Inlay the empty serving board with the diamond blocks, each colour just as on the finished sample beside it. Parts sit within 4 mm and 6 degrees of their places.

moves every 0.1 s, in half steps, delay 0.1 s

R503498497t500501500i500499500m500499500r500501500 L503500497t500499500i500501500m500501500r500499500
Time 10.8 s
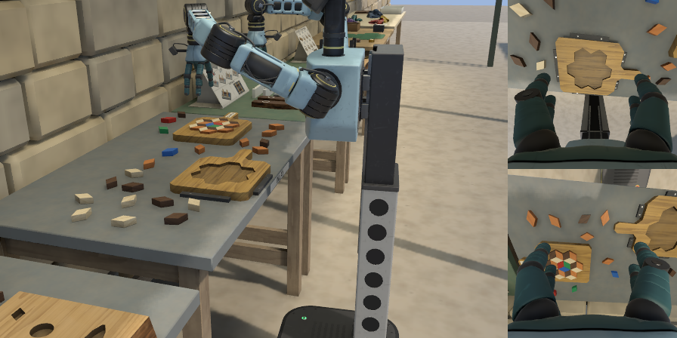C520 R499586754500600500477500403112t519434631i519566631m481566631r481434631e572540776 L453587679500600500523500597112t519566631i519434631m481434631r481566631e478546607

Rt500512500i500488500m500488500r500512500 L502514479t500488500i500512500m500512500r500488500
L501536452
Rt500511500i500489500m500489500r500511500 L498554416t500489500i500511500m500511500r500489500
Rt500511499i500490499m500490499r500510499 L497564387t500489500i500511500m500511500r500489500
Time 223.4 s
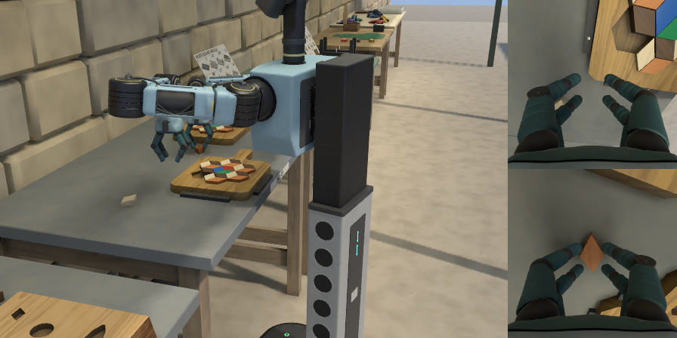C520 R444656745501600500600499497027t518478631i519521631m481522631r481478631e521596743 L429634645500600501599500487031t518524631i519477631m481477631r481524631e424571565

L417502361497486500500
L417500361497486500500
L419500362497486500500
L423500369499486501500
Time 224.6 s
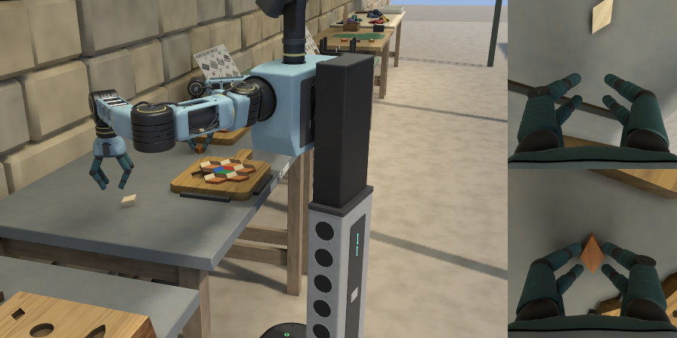C520 R444656745500600500600500497027t518478631i519521631m481522631r481478631e521596743 L400635598500600500600500505031t518524631i519477631m481477631r481524631e443578535

hold
hold
L503498503
R504498502 L504498504
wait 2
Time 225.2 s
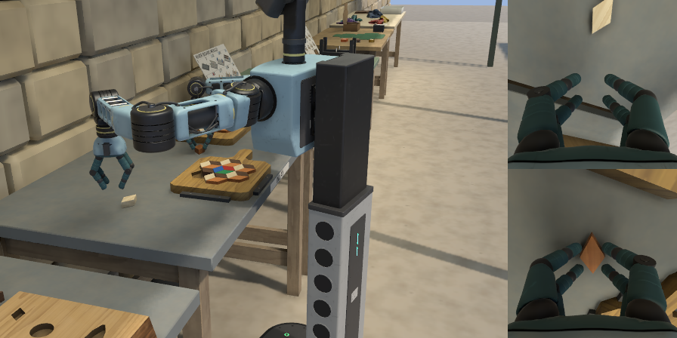C520 R444656745500600500600500497027t518478631i519521631m481522631r481478631e521596743 L400635599500600500600500506031t518524631i519477631m481477631r481524631e443578535

hold
hold
R500500500500498500500t500504500i500496500m500495500r500505500
R500502500500496500500
Rt500504500i500496500r500505500
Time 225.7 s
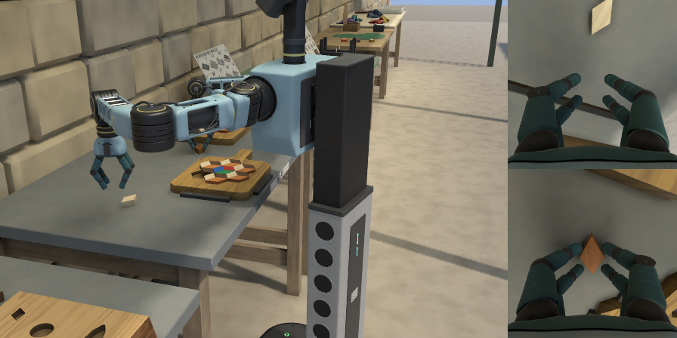C520 R444656745500600500600500498022t518481631i519519631m481519631r481481631e521596743 L400635599500600500600500505031t518524631i519477631m481477631r481524631e443578535

R503500500t500504500i500496500m500495500r500505500
R503498500501498501500t500504500i500496500m500495500r500505500
Rt500504500i500496500r500505500
Rt501500500i500500501m500499500r500501500
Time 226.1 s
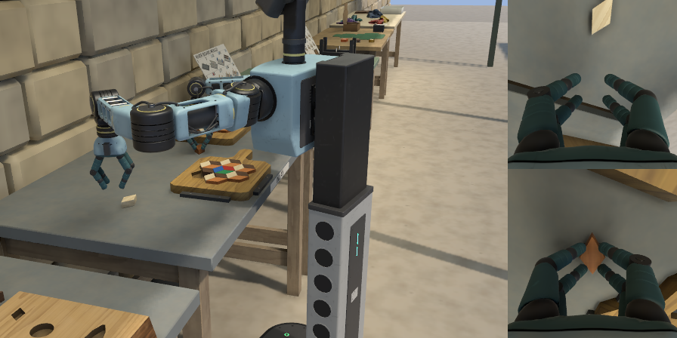C520 R444656745500600500600500499014t518485631i519516631m481515631r481485631e521596743 L400635599500600500600500505031t518524631i519477631m481477631r481524631e443578535

R503500500t500504499i500493498m500492497r500508497
Rt500504498i500492497m500491496r500509496
R503498500t500505498i500491497m500491497
R503490500t500504499m500494498r500507498
R503476500500502500500t500503499i500494498m500494498r500507498
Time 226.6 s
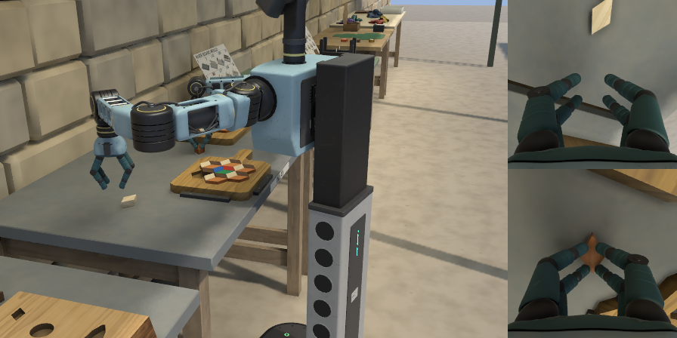C520 R444655745500600500600500499007t519488630i519511630m481511630r481489630e521596743 L400635599500600500600500505031t518524631i519477631m481477631r481524631e443578535

R504454490500510500500t500504499i500493497m500492497r500509497
R508436473500520500500t500505498i500492496m500491496r500510496
R510430441500536500500t500506498i500490496m500490496r500511495
R512438411499550499500t500507497i500489495m500489495r500512494
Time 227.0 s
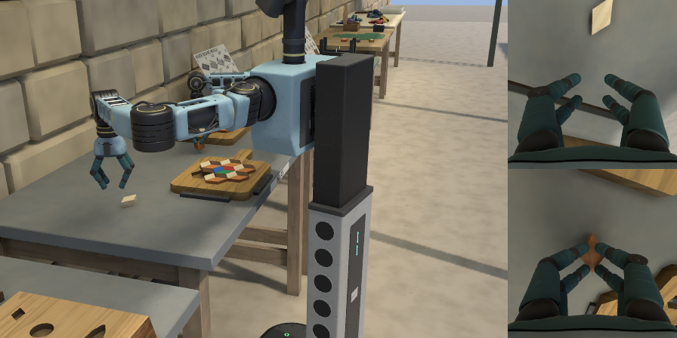C520 R444647742500600500600500492007t519488630i519511630m481510630r481489630e522593744 L400635599500600500600500505031t518524631i519477631m481477631r481524631e443578535

R514460382499562499500i500488495m500487495r500514494
R518480362499566499500t499508497i500486494m500486494r500515493
R519494349500566500500t499509496i500485493m500485493r500516492
R521498345499566499500i500484492m500484492r500517492
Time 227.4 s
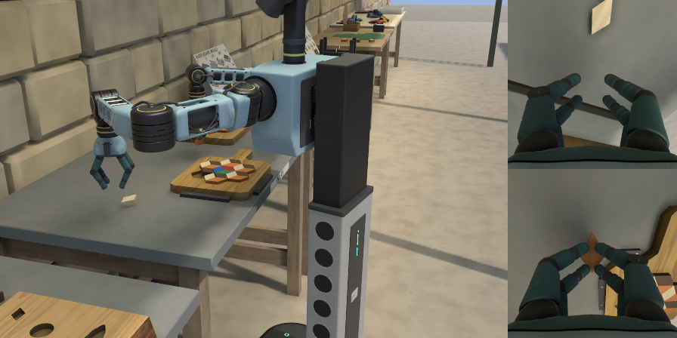C520 R446641722500600501590501457007t519488630i519511630m481510630r481489630e519594742 L400635599500600500600500505031t518524631i519477631m481477631r481524631e443578535

R522500344497566500500
R521500345497566500500
R519500343497566500500e446516452
R521500345497566500500e438500446
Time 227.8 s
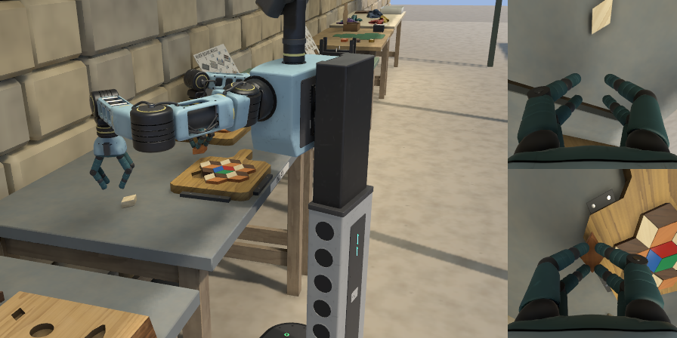C520 R449641695500600501567501425006t519488630i519511630m481510630r481489630e511598736 L400635599500600500600500505031t518524631i519477631m481477631r481524631e443578535

R519504355499564499500e439498442
R519512369499560499500e446508438
R517516396499550499500e459518442
R512518422499538501500
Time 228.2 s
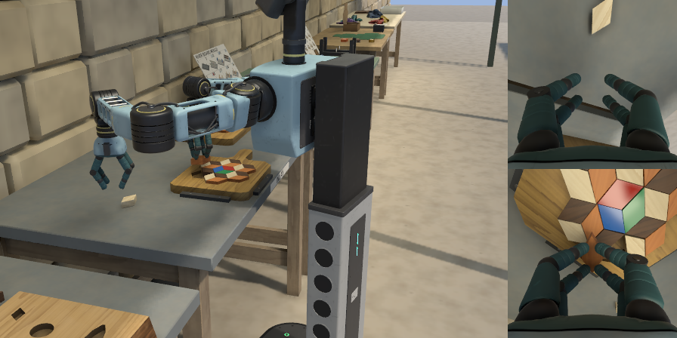C520 R452642670500600501534501406007t519488630i519511630m481510630r481489630e502599725 L400635599500600500600500505031t518524631i519477631m481477631r481524631e443578535

R508512456499524501500
hold
R504500496
hold
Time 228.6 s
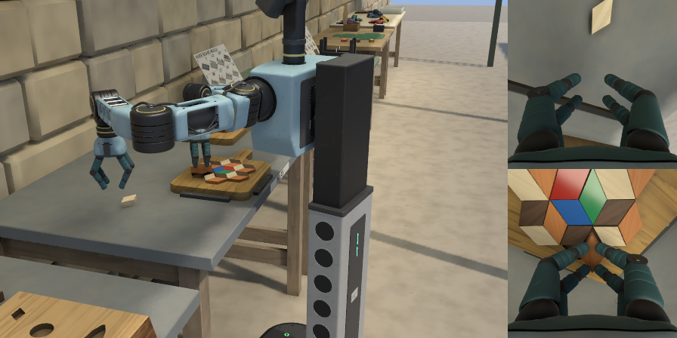C520 R453644662500600501521501402007t519488630i519511630m481510630r481489630e500600722 L400635599500600500600500505031t518524631i519477631m481477631r481524631e442578535

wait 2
R503500500
R504502502
R504508502
R504510502
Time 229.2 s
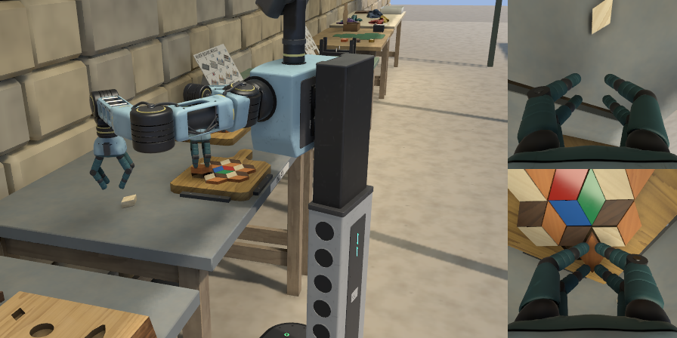C520 R453645662500600500521500402007t519488630i519511630m481510630r481489630e500601722 L400635599500600500600500505031t518524631i519477631m481477631r481524631e443578535

R504512502
R507510502
R511508503
R511506503
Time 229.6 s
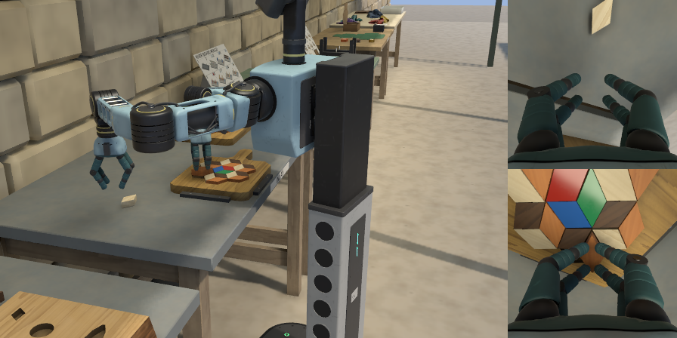C520 R454647662500600500521500402007t519488630i519511630m481510630r481489630e501602723 L400635599500600500600500505031t518524631i519477631m481477631r481524631e443578535

R508508503
R506510500
R503512500
R503510500
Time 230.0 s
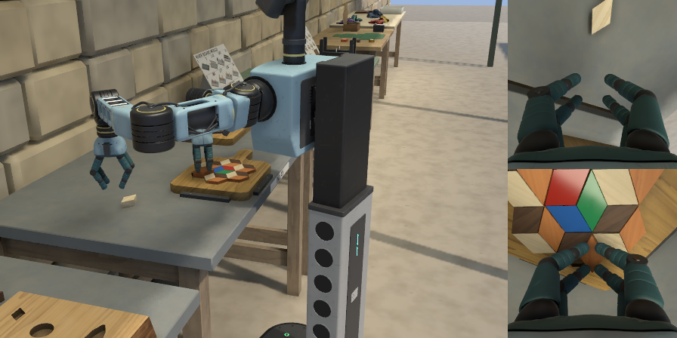C520 R455649663500600500521500402007t519488630i519511630m481510630r481489630e501603723 L400635599500600500600500505031t518524631i519477631m481477631r481524631e443578535

R504510499
R506506500
hold
hold
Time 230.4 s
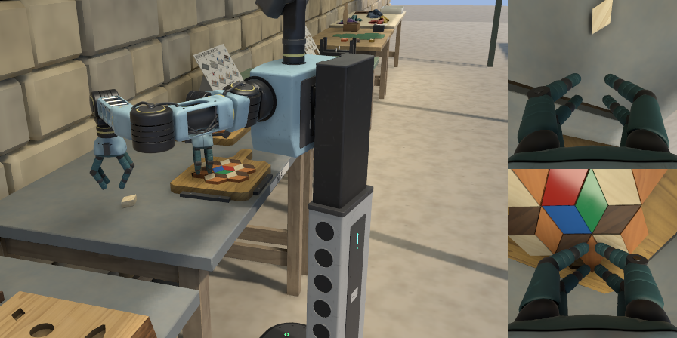C520 R455650663500600500521500402007t519488630i519511630m481510630r481489630e502603723 L400635599500600500600500505031t518524631i519477631m481477631r481524631e443578535

R504500499
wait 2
Rt500508497i500487494m500486494r500515493 L505522520500516500500t500499500i500503499m500503499r500496499
R504502499t500500499i500497498m500497498r500504497 L506544541500532500500t500495499i500509498m500510498r500490497
Rt500491501i500508501m500509501r500492500 L510550568500544500500t500499500i500503499m500504499r500496499
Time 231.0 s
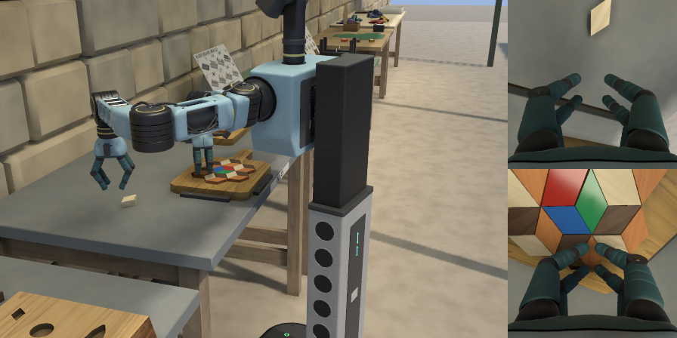C520 R455650663500600501521501402007t519488630i519511630m481510630r481489630e502603723 L400638602500600500600500497027t518523630i519479630m481479631r481521631e441578537

R504500499t500488501i500513501m500513501r500488501e499500499 L511540587500548500500t500495499i500508498m500509498r500491498e446488560
R503486500i500513502m500514502r500487502 L513538598501550501500t500501501i500497501m500496501r500504501
R503472503i500508501m500508501r500492501 L512544596501548501500
R507450510 L509550577501542501500
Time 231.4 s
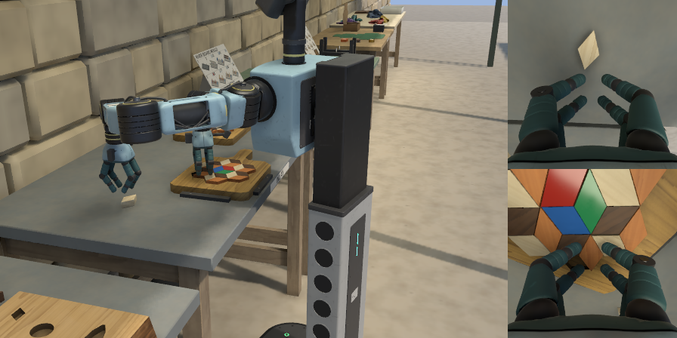C520 R455648662500600500521500402030t519477631i519522631m481522631r481477631e501602723 L402646617500600500595499469024t518521631i519481630m481481630r481519630e431577548

R515434524r500499500e502456526 L509552553501534501500i500497501
R531430559e525438559 L505544528501522501500
R550434593e556432585 L504534513
R565456620499500499500e588448598 L504520504
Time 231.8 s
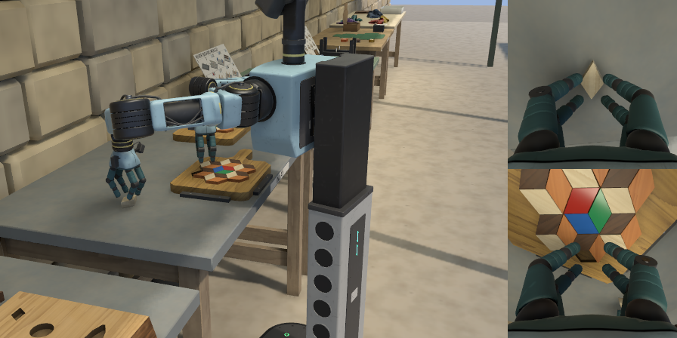C520 R459637671499600500521501402031t519476631i519523631m481523631r481476631e505594732 L402654624500600500589500454027t518522631i519479631m481479631r481521631e427578555

R573478632e611472593
R574494636
R574498636
R574500636
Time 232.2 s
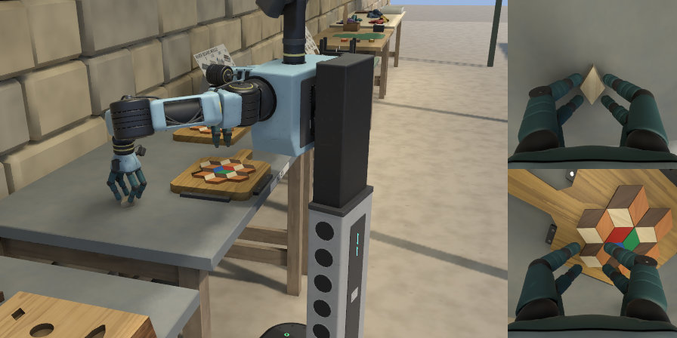C520 R471634694499600499521499402031t519476631i519523631m481523631r481476631e526590747 L402656625500600500589500454027t518522631i519479631m481479631r481521631e427579555

R574500636
R576500638
R576500638
R576502638
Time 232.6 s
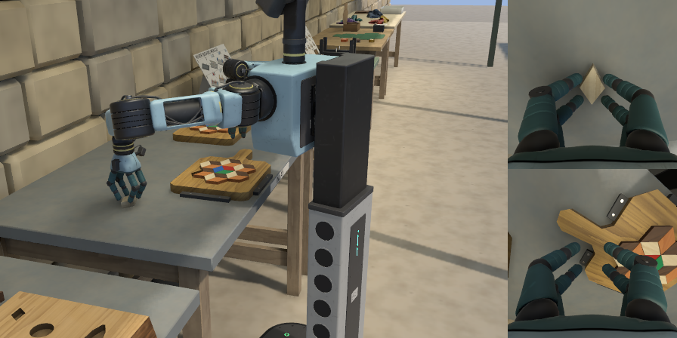C520 R484634718499600499521499402031t519476631i519523631m481523631r481476631e552587753 L402656625500600500589500454027t518522631i519479631m481479631r481521631e427579555

R573500638
R573500638
R572500636
R570500629
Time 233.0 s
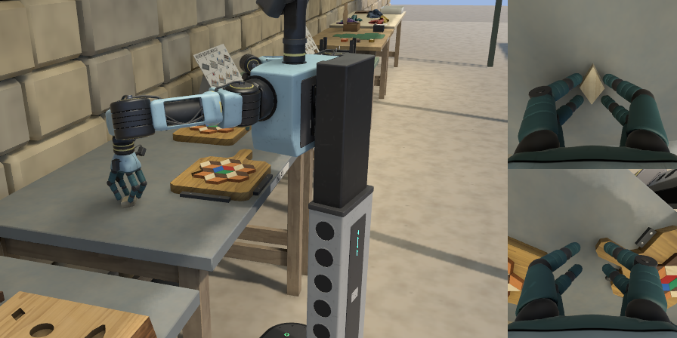C520 R496635741500600499521499402031t519476631i519523631m481523631r481476631e573583751 L403655625500600500589500454027t518522631i519479631m481479631r481521631e427579555

R564500616
R553500593
R539500567
R524500540
